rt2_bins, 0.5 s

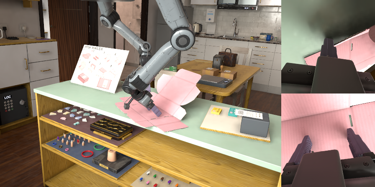R 256 -32 21, 68 -1 -73, -2 -100 0, 85. L 363 207 31, -7 -34 -94, -38 -86 34, 0. Base. Camera -425 -1088 509, 47 83 -30, 88 -48 4

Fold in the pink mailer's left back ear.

0 128 128 128 128 128 128 25 94 87 155 127 131 135 255 128 128 128
